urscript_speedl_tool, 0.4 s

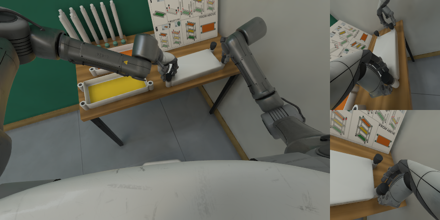R 320 517 595, 1 100 -2, 19 1 98, 40, tips 14 23 134, 26 79 136, 7 79 135, -10 43 71. L 17 516 468, 0 100 -2, -66 -1 -75, 39, tips 14 -23 134, 26 -78 136, 7 -79 135, -11 -44 71. Base. Head -6 61. Camera 589, 0 88 48, 100 0 0

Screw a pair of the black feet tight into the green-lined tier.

speedl(in_tool([-0.002, -0.001, 0.000, 0.00, -0.01, -1.90]), a=5) # right
rq_move(170) # right
set_thumb([0.001, 0.010, 0.000]) # right
set_index([0.000, -0.013, 0.000]) # right
set_middle([0.000, -0.010, 0.000]) # right
set_ring([0.000, 0.000, 0.000]) # right
speedl(in_tool([0.000, -0.003, -0.001, 0.03, 0.01, -1.93]), a=5) # left
rq_move(169) # left
set_thumb([0.000, -0.007, 0.000]) # left
set_index([0.000, 0.013, 0.000]) # left
set_middle([0.000, 0.010, 0.000]) # left
set_ring([0.000, 0.000, 0.000]) # left
set_base([0.000, 0.000, 0.000])
set_head([0.00, 0.00])
